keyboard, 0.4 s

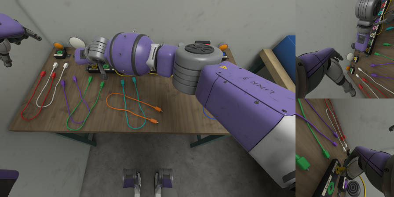R -263 429 424, -5 80 59, -100 -8 2, 0, tips 15 37 123, 16 59 124, 7 45 63, -10 43 56. L -383 261 310, -40 88 27, -44 7 -90, 72, tips 15 12 123, 15 -105 124, 6 -44 75, -10 -40 67. Base. Head 0 62. Camera 483, 0 88 47, 100 0 0

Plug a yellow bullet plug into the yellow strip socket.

R> d4 f8 w1 k2 j3 x1 thumb -1 0 0 index 0 -1 -1 L> x1
